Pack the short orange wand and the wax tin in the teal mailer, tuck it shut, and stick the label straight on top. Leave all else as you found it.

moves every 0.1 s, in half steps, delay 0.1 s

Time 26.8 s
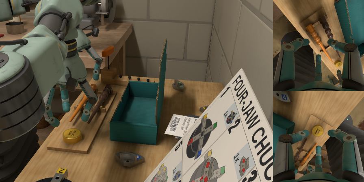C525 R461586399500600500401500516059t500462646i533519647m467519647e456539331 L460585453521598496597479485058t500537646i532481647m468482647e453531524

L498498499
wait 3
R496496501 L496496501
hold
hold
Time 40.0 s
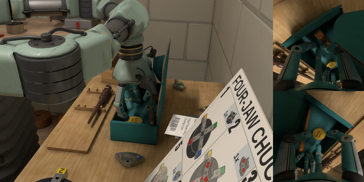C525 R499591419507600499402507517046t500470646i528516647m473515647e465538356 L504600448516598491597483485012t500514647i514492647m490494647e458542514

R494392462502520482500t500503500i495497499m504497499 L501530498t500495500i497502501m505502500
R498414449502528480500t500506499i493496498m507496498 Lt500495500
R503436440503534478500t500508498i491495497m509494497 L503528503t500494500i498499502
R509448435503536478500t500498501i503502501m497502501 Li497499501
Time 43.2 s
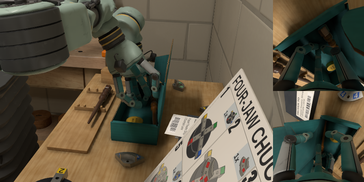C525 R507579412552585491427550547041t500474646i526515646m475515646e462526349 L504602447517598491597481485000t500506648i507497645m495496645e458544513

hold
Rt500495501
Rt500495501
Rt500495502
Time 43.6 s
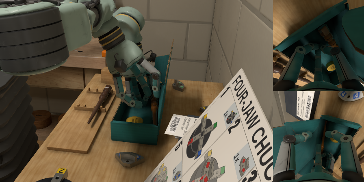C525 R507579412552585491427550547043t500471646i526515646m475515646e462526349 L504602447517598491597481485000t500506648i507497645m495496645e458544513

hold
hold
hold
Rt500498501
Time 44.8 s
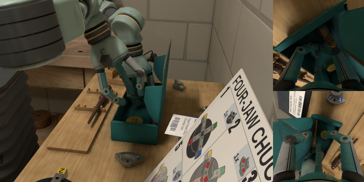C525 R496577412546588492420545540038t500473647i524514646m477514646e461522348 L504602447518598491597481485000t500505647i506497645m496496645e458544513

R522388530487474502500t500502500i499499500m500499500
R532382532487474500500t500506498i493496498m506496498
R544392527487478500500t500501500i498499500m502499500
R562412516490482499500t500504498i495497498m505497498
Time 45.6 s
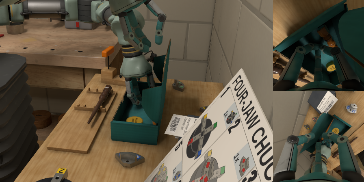C525 R510547419546588492413547515026t500479646i518510646m482510646e457503358 L504602447518598491597481485000t500505647i506497645m496496645e458544513

R522538497
R507540498
R503532499
hold
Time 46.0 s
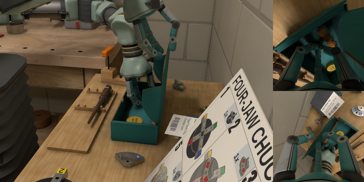C525 R516552418546588493413547514028t500478646i519511646m481511647e459507359 L504602447518598491597481485000t500505647i506497645m496496645e458544513

hold
hold
R499500502t500504500i496498500m505497500
hold
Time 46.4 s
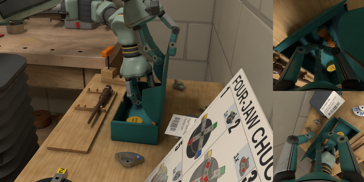C525 R516554418547588493413547515028t500478646i519511646m481511647e460508358 L504602447518598491597481485000t500505647i506497645m496496645e458544513

Rt500504500i496498500
Rt500504500i496498500m505497500
Rt500504500i496498500m505497500
Rt500504500i496498500m505497500
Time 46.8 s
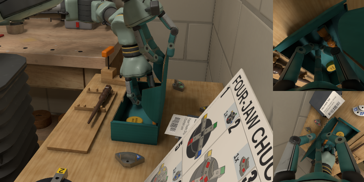C525 R516554418547588493413547515016t500483646i514508647m486508647e460508358 L504602447518598491597481485000t500505647i506497645m496496645e458544513

Rt500505500i496497500m505497500
Rt500499500i496497500m506497499
Rt500499500i495497500m506496499
Ri495497500m506496499
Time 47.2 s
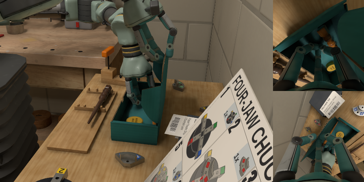C525 R516554418547588493413547515009t500485647i510506647m491506647e460508358 L504602447518598491597481485000t500505647i506497645m496496645e458544513

Ri495497499
Rt500507497i493496496m507495496
Rt500517491i481489485m519488485
Rt500526484i471483474m529482473
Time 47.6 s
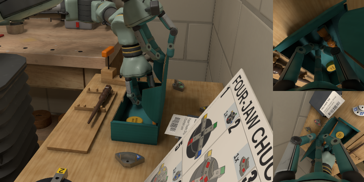C525 R516554418547588493413547515005t500484647i507504647m494504647e460508358 L504602447518598491597481485000t500505647i506497645m496496645e458544513

R494500500498500493500t500528482i470482471m531481469
R482500503495500477500m531482470
R473502504493500464500m530482471
R468504506493500458500
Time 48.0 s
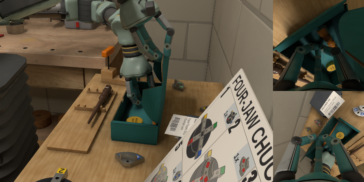C525 R514555418552585491416553514001t500486646i505503646m496503646e459508358 L504602447518598491597481485000t500505647i506497645m496496645e458544513

R468508506494500456500
R469512505493500458500e492478510
R473516506493500464500e492474516
R477522505495500475500e496480520
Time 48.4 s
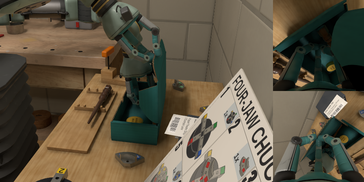C525 R509556419571569488432572511001t500486646i505503645m496503646e458506357 L504602447518598491597481485000t500505647i506497645m496496645e458544513

R482528503e499490516
R485532501499500497500i470483473e502500513
R489536503499500504500e503504509
R491536501499500510500t500525485
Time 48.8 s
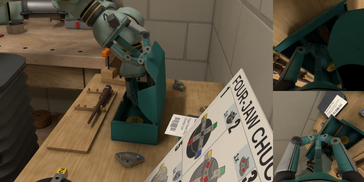C525 R505558419577563488438578511000t500488645i505502645m496502646e457502359 L504602447518598491597481485000t500505647i506497644m496496645e458544513

R494534500500500513500
R496534501501500515500
R498532499503500518500
R500530500503500518500
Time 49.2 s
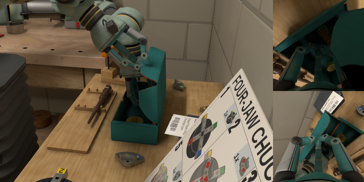C525 R504562420574567488434574511000t500490643i505503645m496503646e458503360 L504602447518598491597481485000t500505647i506497644m496496645e458545513

R496524501502500520500t500519489i473485476m527484475
R489520501502500520500t500510496i485491488m514491488
R487518502501500521500t500497502i503501498m496501498
R491522501503500524500t500492503i509504500m489504500
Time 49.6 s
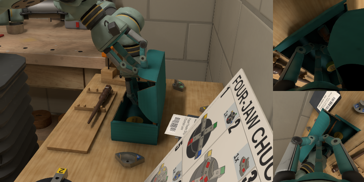C525 R502564420568572489429569512000t500490643i506505646m495505647e458505359 L504602447518598491597481485000t500505647i506497644m496496645e458545513

R498524499503500528500t500488504i513505500m487505500
R503524499505500529500t500490503i513505501m487505501
R504522499505500531500t500490502i509504501m491504501
R504524499504500533500t500493501i504502500m496502500
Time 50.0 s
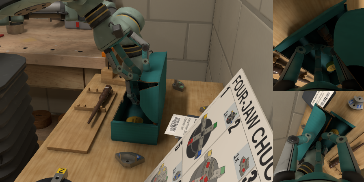C525 R501567420558581491420559513026t500478647i518510646m482510646e459507357 L504602447518598491597481485000t500505647i506497645m496496645e458544513

R507524498505500535500t500492500i503503500m496503500
R509524499505500535500t500495500
R511522497506500534500t500495500i504503501m496503501
R513520498506500534500m498501500
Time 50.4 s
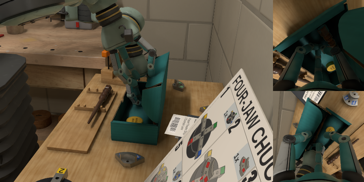C525 R502570420542590493411543515039t500469647i522513646m478513646e460510357 L504602447518598491597481485000t500505647i506497645m496496645e458544513

R513516498505500529500t500499500
R511514497505500525500t500501500i501500500
hold
Rt500501501
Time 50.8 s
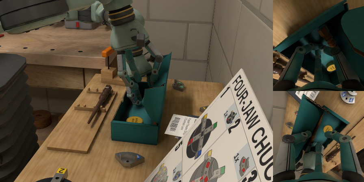C525 R504572420529596495406529516041t500470646i524514647m476514646e461513357 L504602447518598491597481485000t500505647i506497645m496496645e458544513

hold
R502504501501500504500
Rt500499501
hold
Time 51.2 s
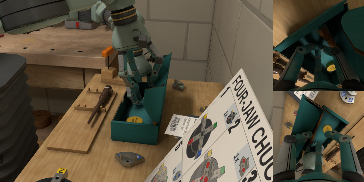C525 R504572420527596495405528516039t500472646i524514647m476514646e461514358 L504602447518598491597481485000t500505647i506497645m496496645e458544513

R499502502
R493488502
R489470503501500504500
R489442503503500511500t500497501
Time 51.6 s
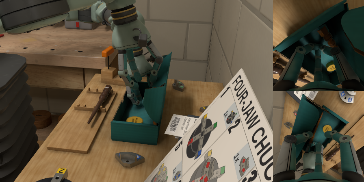C525 R503571420526596495405527516039t500473646i524514647m476514646e461513358 L504602447518598491597481485000t500505647i506497645m496496645e458544513

R496422505503500518500 L496524505
R519418513503498522500 L494510506
R543430523505498523500t500499500 L491492508
R561460533505500523500t500501499 L486466510502498501500
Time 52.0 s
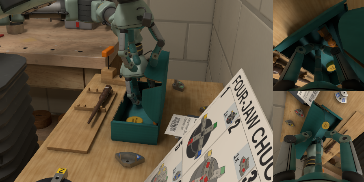C525 R504559421517599497403517516041t500470647i524514647m476514646e459507361 L504602447518598491597481485000t500505647i506497645m496497645e458544513

R563492540504500520500t500502499 L479436512501500496500
R544518533503500518500 L470406520499500489500t500482487i479511484m521513483
R520536523503500516500 L465398530497500484500t500500496i496501496m502503496
R501540511503500516500 L479406556497498482500t500513499i509494501m488495501
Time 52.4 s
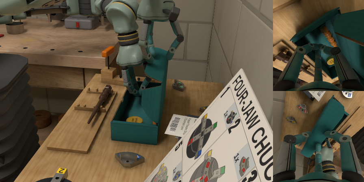C525 R514558427504600499401504516040t500472646i524514647m476514646e460507377 L501592450520598491597479485000t500506647i506497645m496496645e457538516

R490538505503500511500 L497420579497498482500t500513500i511492502m487493502
R485532501502500507500 L515432595497498484500i510493503
R479528501 L519440597497500484500
R473526504501500498500m499501500 L515450581498500487500
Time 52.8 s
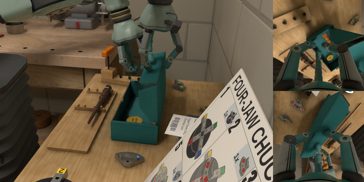C525 R512564428497600500401497516040t500472646i525514646m476513646e462511381 L501579464531595490594468486022t500519646i516491646m484491646e450531529

R467526504 L510462560499500489500
R461528504499500496500m499501501 L504478533
R457534503498500493500
R457536503499500485500
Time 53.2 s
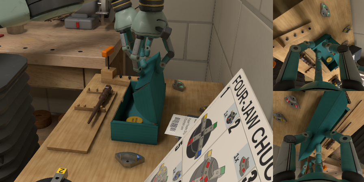C525 R507568429499600500401499516040t500471646i524514646m476515646e463513376 L503573474536593489592463487024t500520646i517490647m483490647e444529538

R459536503497500476500t500501500
R461532502495500465500m499499500
R463530503493500458500t500502500
R465532503494500456500
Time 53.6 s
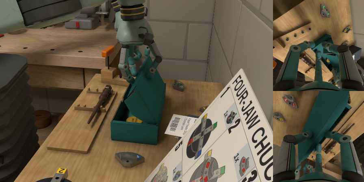C525 R501573430514599497402514516041t500471647i524515646m476515647e463514369 L503573474536593489592463487024t500520646i517490647m483490647e443529538

R468534502494500456500m500498500
R470536503494500456500t500503500i501498501
R474538502494500456500
R477536501495500458500
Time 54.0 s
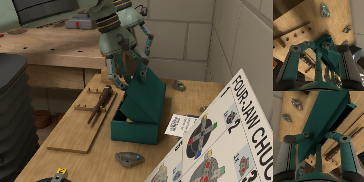C525 R497578431540592493410540514041t500471647i524515647m475515647e463514366 L503573474536593489592463487024t500520646i517490647m483490647e443529538

R479534501494500462500i501497500m500497500
R481530500495500465500t500503499
R481528500495500469500
R484522499t500504499i501497499m500497499
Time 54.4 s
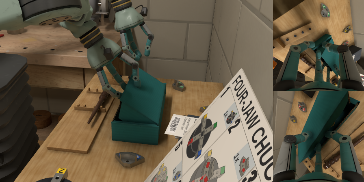C525 R494584431559580490421560513042t500471647i524514647m475515647e463513371 L503573474536593489592463487024t500520646i517490647m483490647e444529538

R487516500500500494500
R487512500503500511500t500506498m501497499 L499496497
R485508499506500527500
R485508499507500536500t500507498
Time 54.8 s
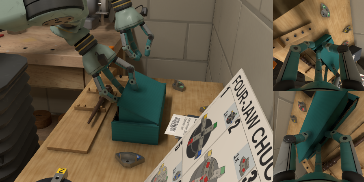C525 R492587432561579490422562512042t500470647i525514647m475514646e463514373 L503573474536593489592463487024t500520646i517490647m483490647e444529538

R485510499508500540500t500507498
R487514500508500539500t500507498
R489518501507500536500t500507498i499499500m500499500
R492522499505500529500i499501500
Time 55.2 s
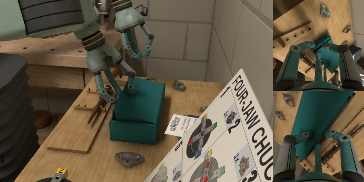C525 R490589432541591493410542515039t500472647i525511646m476511646e464518368 L503573474536593489592463487024t500520646i517490647m483490647e444529538

R494526498505500523500m500502501
R496526499503500516500i500504501m499504501
R498524499t500503499i501506503
Ri502508504
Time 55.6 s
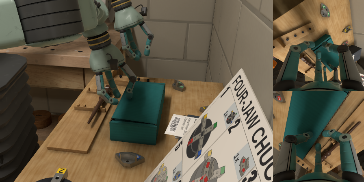C525 R488590432530595495406530516036t500474646i524505643m476513647e465522367 L503573474536593489592463487024t500520646i517490647m483490647e444529538

R501518498t500502499i502510505
R501504498501500498500t500502499i502512506
R501486496t500501500i499512505m501500500
R506466489500500494500t500501500i498508503m505497499
R508450475499502489500t500505498i492502498m511494496
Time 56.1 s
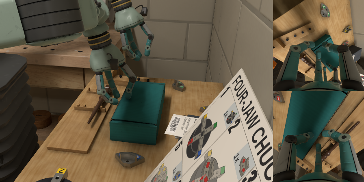C525 R488590432530595494406530516035t500476645i524508645m476514647e465521367 L503573474536593489592463487024t500520646i517490647m483490647e444529538

R520452446499504483500t500498501i500499500m501500500
R532470416497508478500m497502501
R543488394495512477500
R548494387495512477500
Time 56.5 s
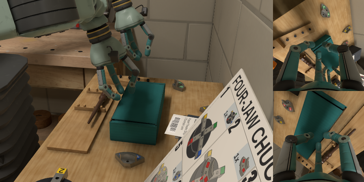C525 R492583425537592492409538517032t500475646i521512646m480512646e463516360 L503573474536593489592463487024t500520646i517490647m483490647e444529538

R550496386495512477500
R548496387493512477500
R547496389493512477500
R545496395493512477500
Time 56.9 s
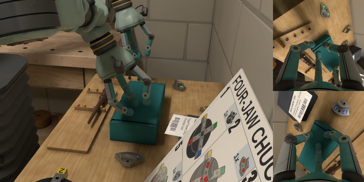C525 R501583405549586486417550522037t500474646i523513647m477513646e459515346 L503573474536593489592463487024t500520646i517490647m483490647e443529538

R538496411496510482500
R526496433496508486500
R515496461 L498498499
R506498483
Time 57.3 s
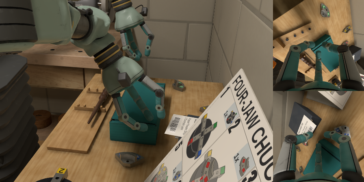C525 R509582389557580481424560526037t500474646i523513647m477513646e455516336 L503573474536593489592463487024t500520646i517490647m483490647e443529538

hold
hold
hold
R505506497
R515514494
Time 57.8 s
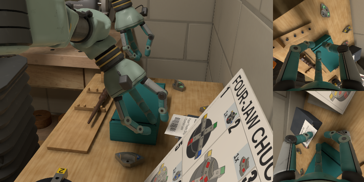C525 R510582387558579480426562526037t500474646i523513647m477513646e455516335 L503573474536593489592463487024t500520646i517490647m483490647e443529538

R524518491
R529514489
R532508487
R532500487501498498500
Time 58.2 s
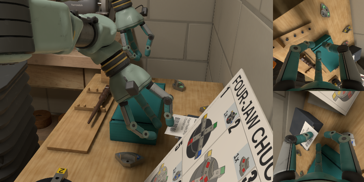C525 R513585386558579480425561526037t500474646i523513647m477513646e455519335 L503573474536593489592463487024t500520646i517490647m483490647e444529538

R525492489
R517486493
R508488496
R503490499
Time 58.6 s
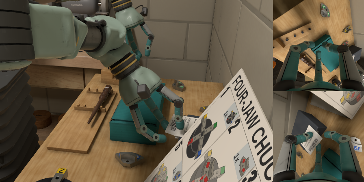C525 R518585384558579480426562525037t500474646i523513647m477513646e455520334 L503573474536593489592463487024t500520646i517490647m483490647e444529538

hold
Rt500504500i496498500m503498500
Rt500505500i495498500m504498500
Ri495498500m504497500
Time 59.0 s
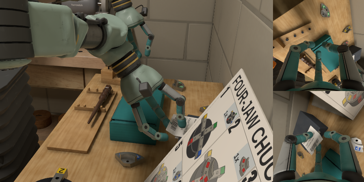C525 R519584384559579480426562525036t500474646i522513647m477513647e455520334 L503573474536593489592463487024t500520646i517490647m483490647e443529538

Rt500505500i495497500m504497500
Rt500505500i495497500m504497500
Ri495497500m504498500
Rt500505500i495497500m505498500
